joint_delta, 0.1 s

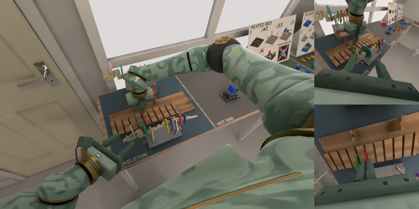R joints 79 28 -106 81 -121 78 -140, 484 -161 88, 0 0 -100, -9 -100 0, 5. L joints 54 39 -98 131 6 -48 74, 323 -32 195, 45 -77 -45, -87 -50 0, 50. Torso joints 452. Base. Head -28 52. Camera 99 -36 643, 54 -29 -79, -48 -88 0

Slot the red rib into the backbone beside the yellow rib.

R514507500518502512503495 B500500500
